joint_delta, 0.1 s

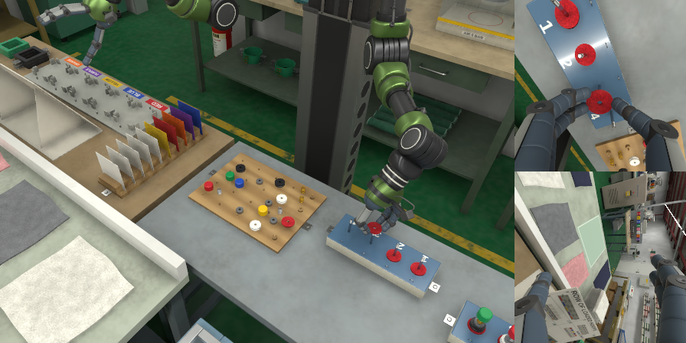R joints 14 15 117 0 -109 0, 648 -363 402, 87 -22 -44, 43 -11 90, 126, tips 0 -75 146, 12 74 147, -12 74 147. L joints 39 4 89 37 -78 109, 462 444 93, 0 1 -100, 88 -48 0, 27, tips 0 23 145, 12 -20 146, -12 -22 147. Torso joints 819. Base. Camera 1138 626 897, -56 -45 -69, -61 79 -1

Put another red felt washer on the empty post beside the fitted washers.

Ri500500500m500500500 L502502488501507492485t500492498i500505499m500508498 B500500500
